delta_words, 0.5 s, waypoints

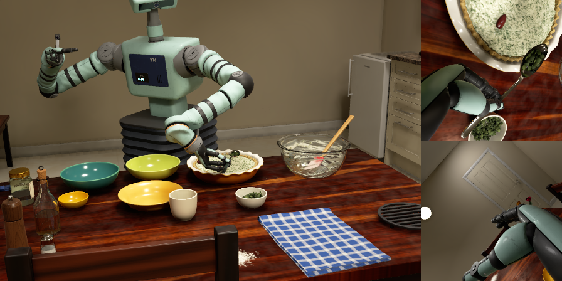R -521 182 1824, 85 -17 -50, -51 -1 -86, 81, tips 13 -10 103, 18 89 104, 3 90 105. L 39 534 1588, 97 21 -13, 16 -93 -33, 0, tips 14 -35 105, 18 -44 106, 5 -44 105. Camera 1405, -1 28 96, 100 3 0

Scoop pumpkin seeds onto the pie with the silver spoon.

R right 1 tipaway 0 L right 3 up 5 away 50 tipnear 1 ccw 10 tipleft 1 open 1t502470484i497524487m499511494
